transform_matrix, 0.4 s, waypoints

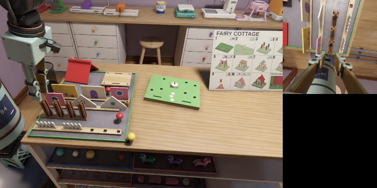R 401 -46 151, -23 0 -97, 0 -100 0, 35. Camera 806 -521 578, -3 75 -66, 100 6 2
matrix: 0.974 -0.003 -0.227 0.401 -0.003 -1.000 -0.001 -0.046 -0.227 0.002 -0.974 0.151; gripper: 0.035

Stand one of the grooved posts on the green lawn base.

matrix: 0.974 -0.002 -0.227 0.401 -0.003 -1.000 -0.002 -0.046 -0.227 0.002 -0.974 0.101
